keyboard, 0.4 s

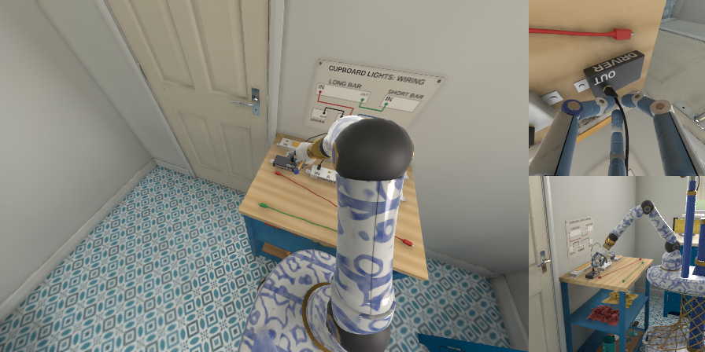R 137 589 548, -30 78 54, -39 -62 68, 14, tips 0 -12 143, 14 9 145, -15 9 145. Base. Camera 661, 0 80 60, 100 0 0

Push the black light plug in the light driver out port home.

> a2 r62 s17 k4 e10 j8 z25 thumb 0 -11 2 index 7 4 0 middle -8 3 0
